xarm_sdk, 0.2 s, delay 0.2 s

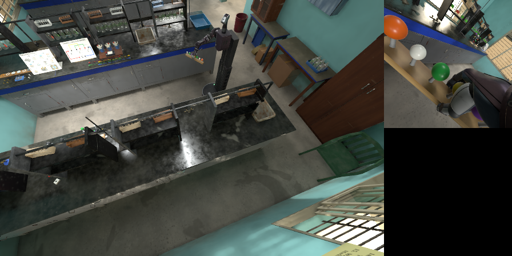R 397 -167 146, 1 1 -100, 83 56 1, 34, tips 13 17 104, 17 63 106, 4 64 105, -10 63 102, -23 58 91. Base. Camera 1132 1764 1736, -15 -42 -89, -94 33 0
arm.set_servo_cartesian([396.9, -167.1, 146.3, 179.5, -0.1, 124.0])
arm.set_gripper_position(357)
arm.move_thumb(13.1, 17.0, 104.5)
arm.move_index(17.5, 63.4, 105.6)
arm.move_middle(4.0, 63.5, 104.9)
arm.move_ring(-10.2, 63.5, 102.2)
arm.move_little(-22.8, 57.9, 91.3)
base.move(0.0, 0.0, 0.0)

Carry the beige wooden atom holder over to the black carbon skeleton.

arm.set_servo_cartesian([397.0, -167.0, 147.1, 179.5, -0.1, 124.0])
arm.set_gripper_position(198)
arm.move_thumb(14.6, 53.1, 89.5)
arm.move_index(17.8, 42.4, 100.3)
arm.move_middle(3.5, 51.7, 101.1)
arm.move_ring(-9.8, 57.9, 101.3)
base.move(123.1, -0.1, -0.1)
